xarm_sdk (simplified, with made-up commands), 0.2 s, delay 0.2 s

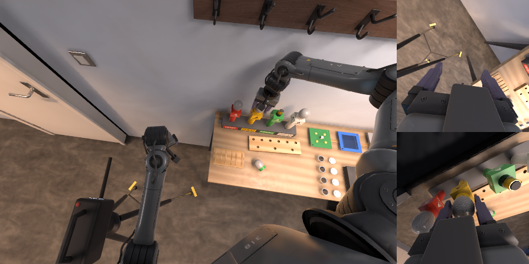R 400 -517 221, 0 0 -100, -82 -58 0, 54. L 462 -11 241, 12 0 -99, 0 -100 0, 94. Base. Camera 207 -30 967, 31 -19 -93, -53 -85 0
right.set_servo_cartesian([400.2, -517.2, 220.8, 179.9, 0.1, -54.7])
right.set_gripper_position(490)
left.set_servo_cartesian([461.8, -11.5, 240.7, 180.0, -6.9, -0.1])
left.set_gripper_position(850)
base.move(0.0, 0.0, 0.0)

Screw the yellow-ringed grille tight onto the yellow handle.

right.set_servo_cartesian([400.4, -517.1, 220.9, 179.9, 0.1, -6.0])
right.set_gripper_position(485)
left.set_servo_cartesian([461.6, -11.6, 240.8, 180.0, -6.9, -0.1])
base.move(-0.1, -0.2, 0.0)
